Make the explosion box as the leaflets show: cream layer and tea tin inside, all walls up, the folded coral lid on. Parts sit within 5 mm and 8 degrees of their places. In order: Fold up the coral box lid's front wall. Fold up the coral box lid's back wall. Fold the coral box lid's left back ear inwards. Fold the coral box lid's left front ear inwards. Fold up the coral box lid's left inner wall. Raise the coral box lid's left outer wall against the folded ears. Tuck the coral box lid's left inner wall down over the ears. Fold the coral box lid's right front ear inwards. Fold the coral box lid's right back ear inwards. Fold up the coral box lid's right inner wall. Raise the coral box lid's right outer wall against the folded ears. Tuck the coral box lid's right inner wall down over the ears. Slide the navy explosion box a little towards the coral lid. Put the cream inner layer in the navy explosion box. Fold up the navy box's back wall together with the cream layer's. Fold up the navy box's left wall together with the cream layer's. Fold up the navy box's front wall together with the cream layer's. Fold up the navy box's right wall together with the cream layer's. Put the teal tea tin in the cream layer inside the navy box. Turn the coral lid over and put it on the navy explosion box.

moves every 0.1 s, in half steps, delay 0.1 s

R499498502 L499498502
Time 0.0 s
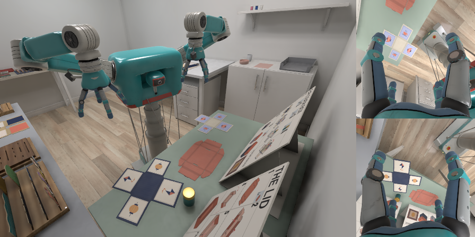C531 R434560376501600500582500557126t500427623i572500623m500572623r428500623e368520404 L516557436499600500418500443126t500573623i573500623m500427623r427500623e555515496

Li502500499r498500499
Li508500496r492500496
Li514500492r486500492
Li519500488r481500488
R499496502
Li511500492r489500492
hold
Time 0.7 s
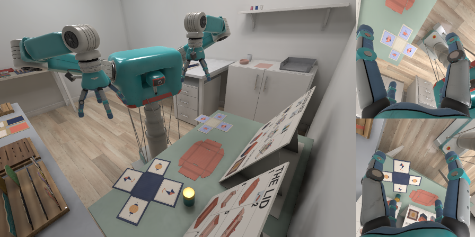C531 R434560376501600500582500557126t500427623i572500623m500572623r428500623e368520404 L516557436499600500418500443126t500573623i592500612m500427623r408500612e555515496

hold
Li502500499r498500499
Ri502500499r498500499
Ri509500496r491500496
Ri512500494r488500494
Ri519500488r481500488
Ri515500490r485500490
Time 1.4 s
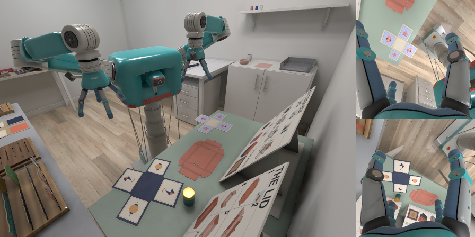C531 R434560376501600500582500557126t500427623i581500619m500572623r419500619e368520404 L516557436499600500418500443126t500573623i596500608m500427623r404500608e555515496

Ri511500492r489500492
Ri507500495r493500495
hold
hold
R499492502 L499492502
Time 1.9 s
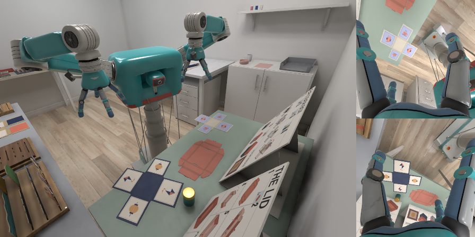C531 R434560376501600500582500557126t500427623i595500609m500572623r405500609e368520404 L516557436499600500418500443126t500573623i596500608m500427623r404500608e555515496

R499480502e500498494 L499480502e503494497
R499466504e499490492 L497464503e503484497
R499454504e500476494 L497454503e500474497
R499446502e504472495 L497448503e497468497
R500444500e504470495 L499446502e496464499
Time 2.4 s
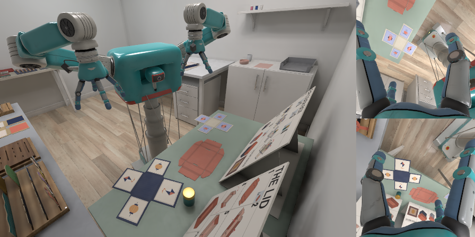C531 R434550376501600500582500557126t500427623i595500610m500572623r405500610e369516402 L516547436499600500418499443126t500573623i596500608m500427623r404500608e555509496

R499452502e503468497 L500452500e497464500
R499456502e501468498 L500454503e498466499
R499458502e501468498 L500458503e500468500
R500458503e501470498 L499458502e498466499
R499458502e501470498 L499458502e498466499
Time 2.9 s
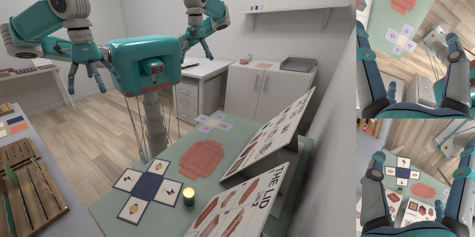C531 R434538376501600500582500557126t500427623i595500610m500572623r405500610e369507402 L516535436499600500418499443126t500573623i596500608m500427623r404500608e554499495

R499460502e501472498 L499460502e498468499
R500462500e503474497 L499464502e500472497
R500470500e501478496 L500470500e503474497
R499480502e498486496 L500480500e504482498
Re500498497 Le503496497
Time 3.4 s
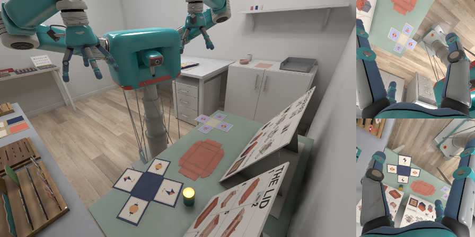C531 R434530376501600500582500557126t500427623i595500610m500572623r405500610e370500401 L516527436499600500418499443126t500573623i596500608m500427623r404500608e555492495

hold
hold
hold
hold
hold
L494498500500500503500
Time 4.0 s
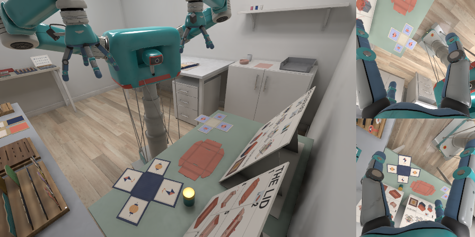C531 R434530376500600500582500557126t500427623i595500610m500572623r405500610e370501401 L516527436499600500418499443126t500573623i596500608m500427623r404500608e555492495

L489498501499502507500
L480500502498506512500e505500504
L472502502497508519500e506498505
L462500502497508526500e508502506
L453500503496508530500e510506506
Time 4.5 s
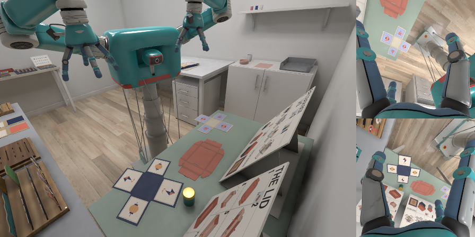C531 R434530376500600500582500557126t500427623i595500610m500572623r405500610e370501401 L510528436485599499416486448126t500573623i596500608m500427623r404500608e556493496

L448496503494510535500e510506506
L442488504495510540500e511502509
L436482504495508546500e512504510
L432474503493504552500e515508510
L433466502493500555500e518512513
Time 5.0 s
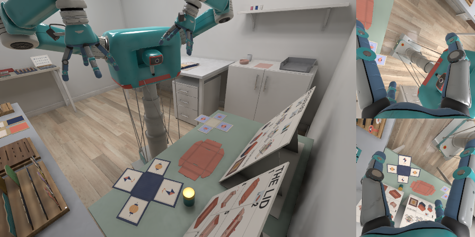C531 R434530376501600500582500557126t500427623i595500610m500572623r405500610e370501401 L492524436447585497425452455126t500573623i596500608m500427623r404500608e559494498

L436454498491496558500e518510513
L443444494491492560500e520510514
L451436487494486563500e518508515
L464430478497478563500e518510515
L482428469498470561500e521514518
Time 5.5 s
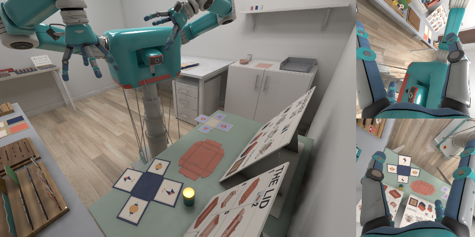C531 R434530376500600500582500557126t500427623i595500610m500572623r405500610e370501401 L477508432411543484469417453126t500573623i596500608m500427623r404500608e564496502

L499428460501464561500e521514518
L517436452505458559500e520514517
L539450441510450553500e520514520
L560464435517444548500e520512522
L579480433525440545500e519510521
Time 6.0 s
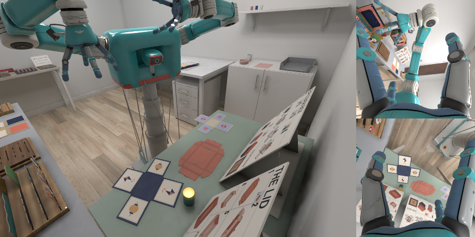C531 R434530376500600500582500557126t500427623i595500610m500572623r405500610e370501401 L485492417416499446535422448126t500573623i596500608m500427623r404500608e569499507

L595502436533438541500e519508524
L604526444540436536500e518508523
L608552458545438530500e516508521
L609574476550442524500e516506524
L603592495557444519500e515506523
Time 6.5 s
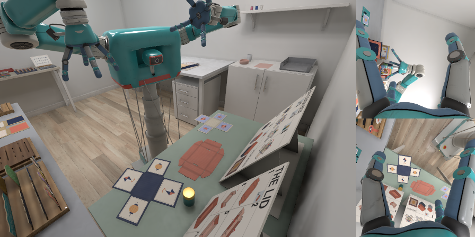C531 R434530376500600500582500557126t500427623i595500610m500572623r405500610e370501401 L515503402460509409582459460126t500573623i596500608m500427623r404500608e574501513

L594606516561450515500e513506522
L581614537563456512500e513504524
L567616557566462508500e512506520
L555610575567468507500e510504519
L540600589566474506500e509500521
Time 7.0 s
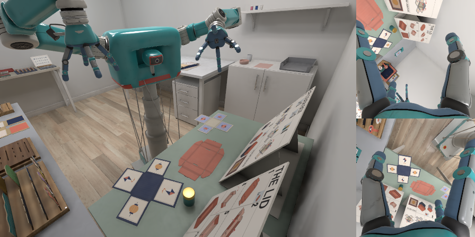C531 R434530376501600500582500557126t500427623i595500610m500572623r405500610e370501401 L537536414492561421597487480126t500573623i596500608m500427623r404500608e577503519

L528590597566480506500e507502516
L519576602564486504500e507500516
L510562603559492505500e505502512
L506548599553494505500e507506514
L501536592549496504500
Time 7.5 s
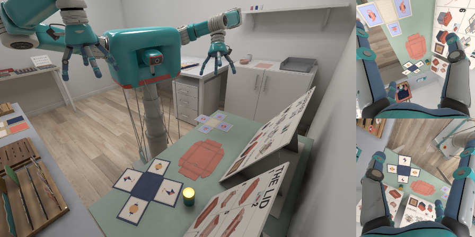C531 R434530376501600500582500557126t500427623i595500610m500572623r405500610e370501401 L542557442496594466599500488126t500573623i596500608m500427623r404500608e580503524

L497524584543500505500
L498516574537502505500
L497510563531502503500
L497506550526500503500
L496502536519500503500
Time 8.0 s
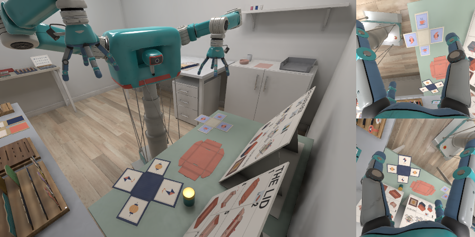C531 R434530376500600500582500557126t500427623i595500610m500572623r405500610e370501401 L542562462492600498599507489126t500573623i596500608m500427623r404500608e581504527

L498500524512502502500
hold
L499496504
hold
hold
hold
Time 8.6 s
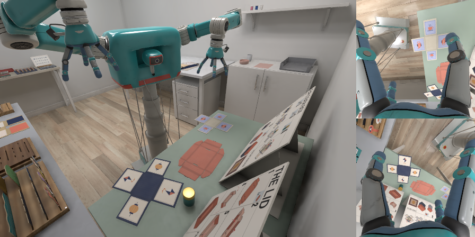C531 R434530376500600500582500557126t500427623i595500610m500572623r405500610e370501401 L542562465492600503599509489126t500573623i596500608m500427623r404500608e581504527

hold
hold
L499496502
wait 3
R500498503
R503500505501496498500
R509502508503492497500
R515504513505486494500
R520508520508480491500
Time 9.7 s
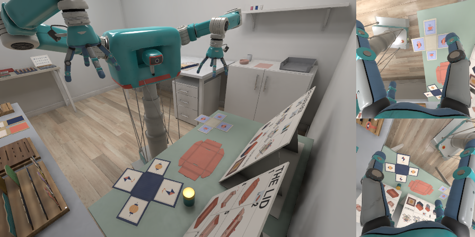C531 R436531377503600502578496562126t500427623i595500610m500572623r405500610e370502400 L542562465492600503599509489126t500573623i596500608m500427623r404500608e581503527

R525510526509474486500e500500500
R530512533510470485500e500500500
R536514541513464482500e501504498 L497496503
R542516546515460476500e503508497
R544514550518458473500e503508497
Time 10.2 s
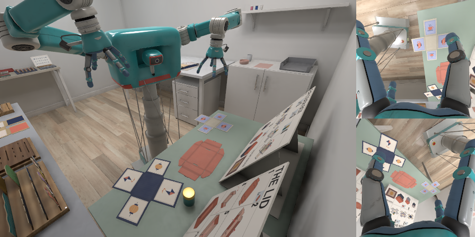C531 R446535387516597516554478581126t500427623i595500610m500572623r405500610e371503400 L541562465492600503599509489126t500573623i596500608m500427623r404500608e581504527

R545512559517454470500e504510495
R547510565517454464500e504512495
R550506571518454460500e500512497
R550500574520454457500e504514495
R549494575520458451500e504514495
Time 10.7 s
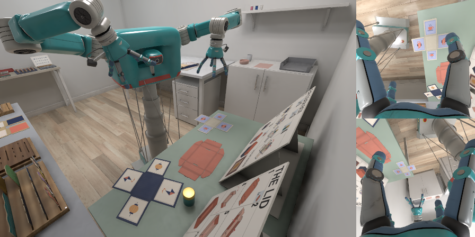C531 R460538405534583543503453588126t500427623i595500610m500572623r405500610e372506399 L541562465492600503599509489126t500573623i596500608m500427623r404500608e581503527

R548490577520462449500e500512497
R545484577518466445500e504518495
R546478573518472442500e504518495
R544474566518478442500e504518495
R542472556516488440500e503516497
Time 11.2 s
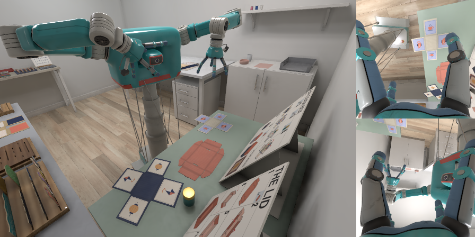C531 R474533426554550568452452573126t500427623i595500610m500572623r405500610e373510397 L541562465492600503599509489126t500573623i596500608m500427623r404500608e581503527

R541472548513496441500e503516497
R540474536509504445500e504522495
R541480526507512451500e504522495
R540486515505522457500e500520497
R543494499501530464500e503518497
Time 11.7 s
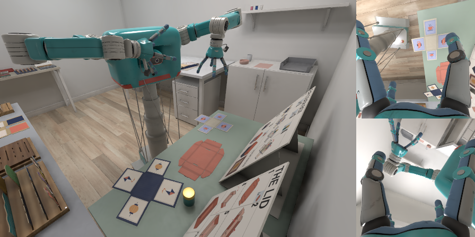C531 R486527434574513566438474574126t500427623i595500610m500572623r405500610e374515397 L541562465491600503599509489126t500573623i596500608m500427623r404500608e581503527

R549502482498540475500e511512496
R553510461493548489500e514506496
R555518441492552504500e519502495
R552526429491552516500
R543534424492552528500e529484496
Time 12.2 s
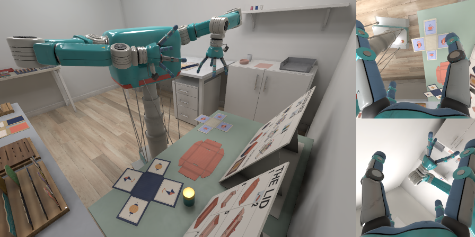C531 R501531421595512528474482595126t500427623i595500610m500572623r405500610e379516395 L541562465492600503599509489126t500573623i596500608m500427623r404500608e581503527

R529540425490548536500e531482497
R513552435490540543500e528480498
R496556449490534549500e525482498
R481560460490528552500e524480499
R469558471492520556500e526478501
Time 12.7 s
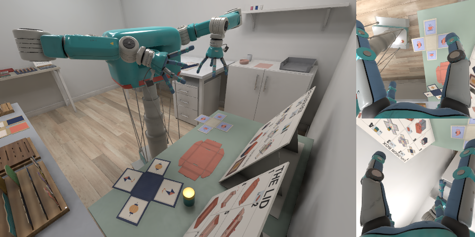C531 R503547403586551491516490598126t500427623i595500610m500572623r405500610e386510395 L541562465492600503599509489126t500573623i596500608m500427623r404500608e581503527

R459554484494514557500e527476502
R450550497496508557500e524478502
R444542505498502556500e523478504
R440534512499498557500e522482502
R439522517502494554500e523482504
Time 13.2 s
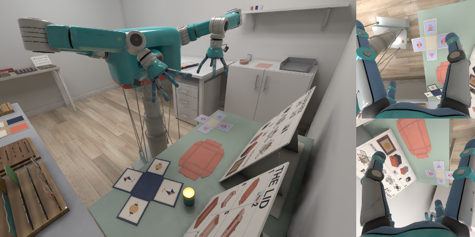C531 R488561402547587485523505597126t500427623i595500610m500572623r405500610e393505395 L541562465492600503599509489126t500573623i596500608m500427623r404500608e581504527

R439514519503492549500
R441508521504490545500
R444502523505490541500
R449496523506490536500
R456494521507490532500
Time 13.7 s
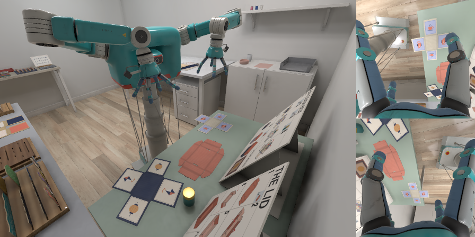C531 R472564408509599492511507599126t500427623i595500610m500572623r405500610e397500397 L541562465492600503599509489126t500573623i596500608m500427623r404500608e581503527

R462492518508490528500
R467490514506492524500
R474490512505494519500
R481492510504494514500
R489494507502496507500
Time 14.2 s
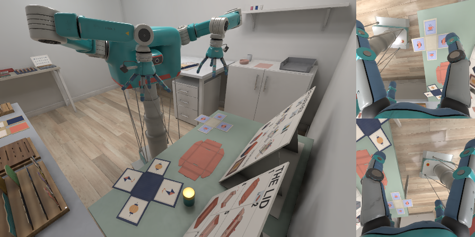C531 R463562412489599497502503600126t500427623i595500610m500572623r405500610e399499397 L541562465492600503599509489126t500573623i596500608m500427623r404500608e581503527

R496496505
hold
R499496502500500500500
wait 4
R497496503
hold
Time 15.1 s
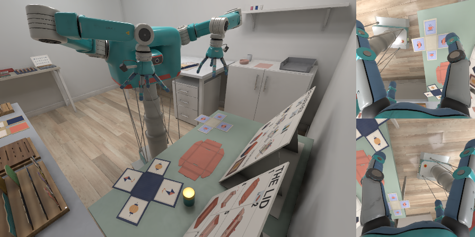C531 R463562412488599497502503600126t500427623i595500610m500572623r405500610e399498397 L541562465492600503599509489126t500573623i596500608m500427623r404500608e581503527

hold
R502502504500498500500t500501500m500499500 L498504496500502500500t500499500m500501500
R518534515500490503500t500503501m500495502e533514499 L489534473502512501500t500497501m500505502
R533568525500482506500t500511503i499500501m500484504r501500501e561528499 L478568445502524504500t500489503i498500502m500517504r502500502
R542582528499478507500t500505500i501500499m500496500r499500499 L476586433500530506500t500495500i499500500m500504500r501500500
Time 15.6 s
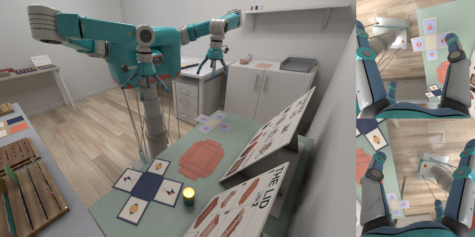C531 R465567415487599497496503600126t500429624i595500610m500570624r405500610e406501397 L540567461491599505598510482126t500571624i596500608m500430624r404500608e579508520

R542582530500476506500 L473588433499532504500m500501498
R540582533500476506500t500500498i502500498m500503497r498500498 L472584434500532503500t500500498i501500499m500497497r499500499
R540582533500478506500t500502499m500500498 L473582436500530503500t500498499m500501498
R541582532500478506500t500503499m500498499 L473586436499530504500t500497499m500503499
R542582530499478507500t500508500m500493500 L474586434499530504500t500492500m500508500e443558437
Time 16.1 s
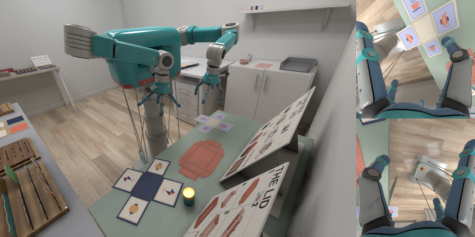C531 R477591422481598494475501597115t500436623i594500610m500564623r406500610e426517400 L532591442488599509588515455114t500564623i594500610m500436623r406500610e569526500

R541582532498476506500t500511500m500488500e570554532 L473584433499530504500t500489500m500512500e432556438
R537576531499478504500t500510500m500488500e560550535 L475576440497528503500t500490500m500513500
R523544519500486503500t500507500m500489500e532532521 L484546466499518502500t500493500m500512500
R508512506500496500500t500504500m500488500e512510507 L496514489t500495500m500512498
Rt500504500m500488497 Lt500495500m500512495
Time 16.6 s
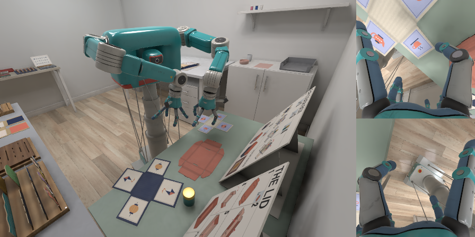C531 R486609428477597490458500591089t500448623i594500610m500550623r406500610e438527406 L527610428487598512575518436086t500552623i595500610m500452623r405500610e555537489

R497496503t500506500m500488494 Lt500494500m500512492
Rt500508500m500488490 Lt500492499m500514490
Rt500508498m500488491 Lt500492497m500512493
Rt500508495m500489494 Lt500491494m500511496
Rt500510492m500489497 Lt500489491m500510498
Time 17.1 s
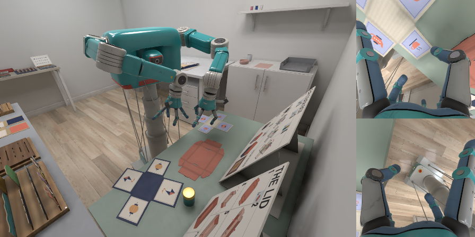C531 R486609429478597490459500591059t500458622i594500610m500531613r406500610e438527406 L527610428487598512575518436056t500541621i595500610m500471612r405500610e555537489

Rt500511490m500491499 Lt500488491m500506499 B500500498
Rt500511493m500494499 Lt500490494m500506500 B500500489
Rt500508496m500494500 Lt500493497m500505500 B500500475
R497498500t500506499m500496500 L496496502t500495499 B500499462
Rt500505500 L494496500t500495500 B500498451
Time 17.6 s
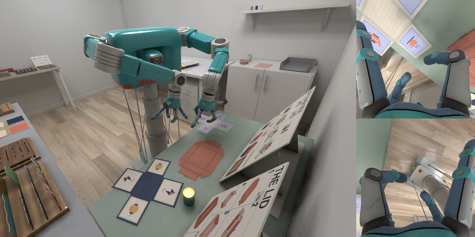C531 R482609427477597491463500593033t500473612i594500610m500520612r406500610e431527407 L523610425487598512572518433032t500526611i595500610m500481611r405500610e554537482

Rt500505500 Lt500495500 B500496443
R498498499t500505499m500499499 Lt500497499i501500499m500503498r499500499 B500494436
Rt500505497i501500499m500494496r499500499 Lt500494497i499500501m500509495r501500501 B500492430
Rt500502500i502500498m500499500r498500498 L498498499t500500499i501500499m500501500r499500499 B500490429
Rt500501499i501500499m500497498r499500499 Lt500496499i500500499m500504498r500500499 B501487430
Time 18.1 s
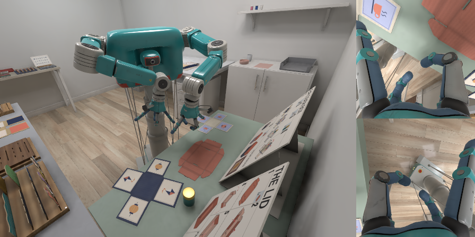C531 R461609422476597497486500599021t500481610i594500610m500516610r406500610e407527415 L500610411491598515554518418019t500519610i594500610m500487609r406500610e543537458

Rt500504498i499500500m500493497r501500500 Lt500499502i502500498m500495503r498500498 B502484431
Rt500501501i503500497m500502501r497500497 Li503500497r497500497 B502481437
Ri503500497r497500497 Li502500498r498500498 B502479448
Rt500499502i503500497r497500497 Li502500498r498500498 B502476457
Ri503500497r497500497 Lm500499500 B502474468
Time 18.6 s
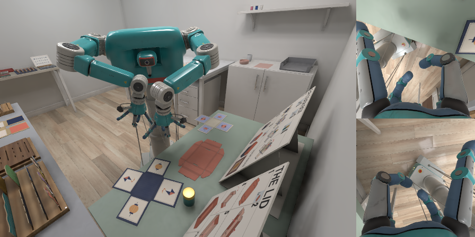C531 R440609422476597503511500599020t500482611i593500611m500516610r407500611e386527428 L475610401495598517532518407021t500518611i593500611m500483611r407500611e529537437

Li502500498r498500498 B502473480
L503498503 B502472491
R502496504 Li502500498r498500498 B506471498
Li502500498r496500496 B515471501
Li502500498 B528470514
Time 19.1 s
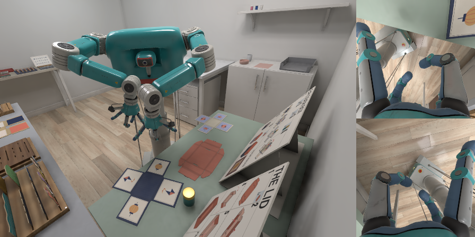C531 R433608421476597504519500598022t500482611i592500612m500517611r408500612e380527429 L466610397496598517524517405022t500518611i591500613m500482611r409500613e524537428

B539471520
L504500495 B548472521
B555473521
Li504500497 B560474522
B563475523
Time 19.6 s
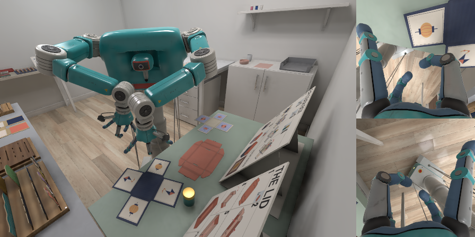C531 R431609396476597505520500598022t500482611i592500612m500517611r408500612e379527402 L464610372496598517523518404022t500518611i590500614m500482611r408500612e523537400

R501498498 B562476523
Li503500497 B558477523
Li503500497 B552478523
R500496506 Li503500497 B544479523
B533479524
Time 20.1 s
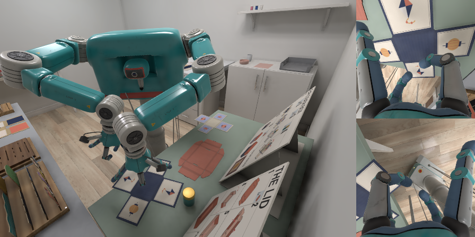C531 R431609364476597505520500598022t500482611i592500612m500517611r408500612e379527373 L464610340496598517523518404022t500518611i593500612m500482611r408500612e522537371

B520479524
B508479525
B502480531
B500481526
B500483531
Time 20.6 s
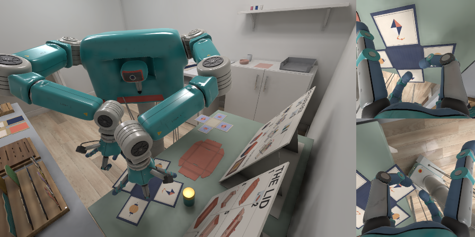C531 R436608357476597504514500599022t500482611i592500612m500517611r408500612e384527363 L470610335495598517529518406022t500518611i593500611m500482611r408500612e527537371

R500498500 L500498500 B500483542
B500485550
L503498503 B500487557
R500498500 B500489564
B500491570
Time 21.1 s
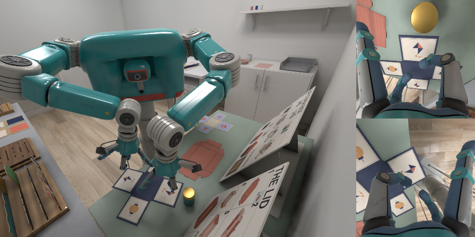C531 R452609356476597499496500600022t500482611i592500612m500517611r408500612e402527351 L490610341492598516546518413022t500518611i593500611m500482611r408500612e541537389

B500494572
R502498501 B501497572
L500498500 B502500571
B502502570
B502504566
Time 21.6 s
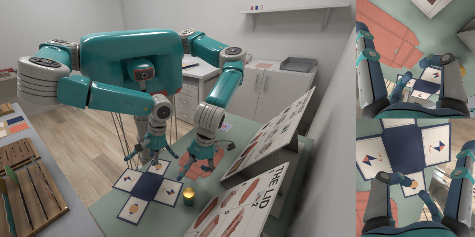C531 R476609360477597492469500595022t500482611i592500612m500517611r408500612e429527342 L516610356488598513568518429022t500518611i593500611m500482611r408500612e552537415

B502507557
B502509547
B502511536
R498498499 B501513525
L497496500 B500514511
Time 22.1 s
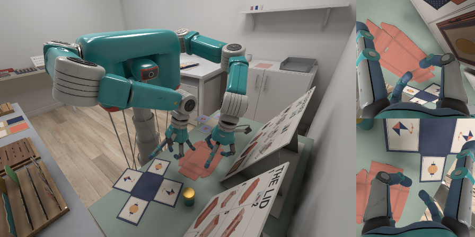C531 R492609366479597488451500587022t500482611i592500612m500517611r408500612e447527339 L533610369486598511580518443022t500518611i593500611m500482611r408500612e556537432

R494496500 L494496500
hold
L500496500
hold
hold
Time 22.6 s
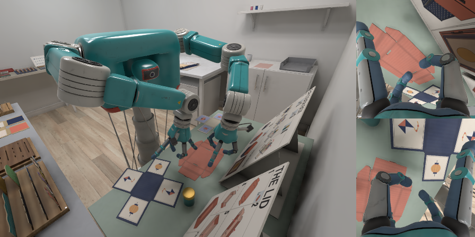C531 R493609365479597488450500587022t500482611i592500612m500517611r408500612e447527338 L534610369486598510581518444022t500518611i593500611m500482611r408500612e556537432

hold
R496522505500502500500 B500500500
R496546507500504500500 L499500504
R498552506499504502500 L493514520500502500500
R497542503497502503500 L481524541
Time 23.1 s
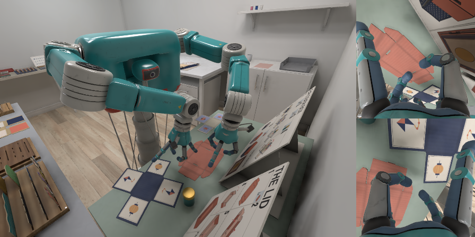C531 R493616366478597488452500588022t500482611i592500612m500517611r408500612e449532340 L534611369486598511581518443022t500518611i593500611m500482611r408500612e557538433

R495532503 L479530550498502499500
R494524498 L483532546500504500500
R488526493r497500498 L490518528
R482532493r498500498
R485528503496500505500r498500498
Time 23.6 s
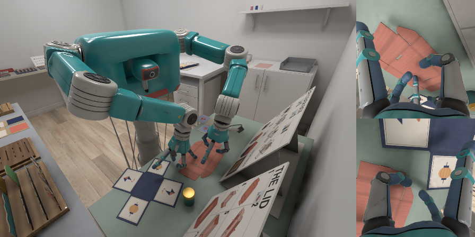C531 R491623365480597489452500588022t500482611i592500612m500517611r402500607e446536339 L529618380486598511579517441022t500518611i593500611m500482611r408500612e561540438

R488520514
R490514528r504500504
R486512538
R484510541r505500506
R482510540r507500507e528508526
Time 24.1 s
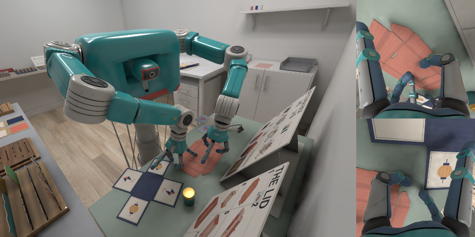C531 R489624370482598489454501589022t500482611i592500612m500517611r397500601e447538340 L529618379486598511579518441022t500518611i593500611m500482611r408500612e561540438

R483510533r508500508e526506525
R487508525r511500512
R489508517r512500512
Rr513500513
R491510498r515500514 L499498502
